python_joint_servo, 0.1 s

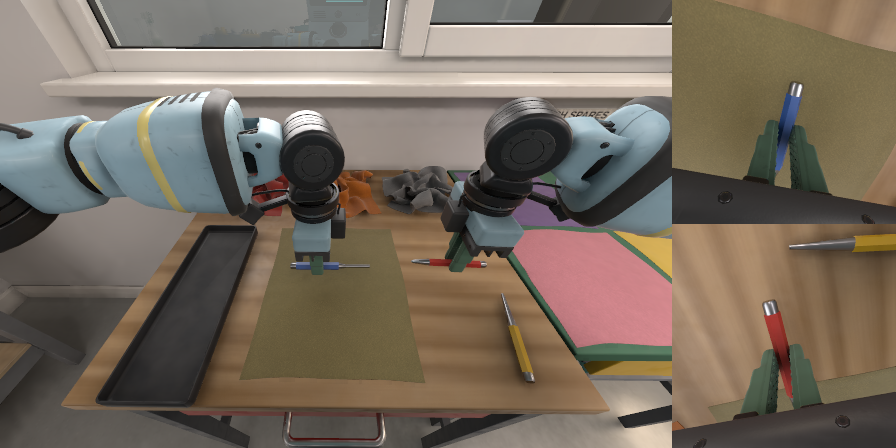R joints 132 45 -84 111 97 -98 -21, 497 -202 841, 0 0 -100, -100 6 0, 13. L joints 138 18 -94 97 100 -88 -12, 503 31 825, 1 1 -100, 100 -1 1, 13. Torso joints 242. Base. Head 0 42. Camera 247 0 1148, 74 0 -67, 0 -100 0
right.servo_j([2.299, 0.793, -1.462, 1.934, 1.686, -1.704, -0.358])
right.gripper.move(0.013)
left.servo_j([2.410, 0.310, -1.648, 1.695, 1.744, -1.540, -0.205])
left.gripper.move(0.013)
torso.move(0.242)
base.move(0.000, 0.000, 0.000)
head.move(-0.002, 0.733)

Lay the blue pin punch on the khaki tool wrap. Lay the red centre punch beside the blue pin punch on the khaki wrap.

right.servo_j([2.305, 0.783, -1.461, 1.957, 1.697, -1.699, -0.335])
right.gripper.move(0.006)
left.servo_j([2.422, 0.307, -1.641, 1.800, 1.759, -1.528, -0.099])
left.gripper.move(0.006)
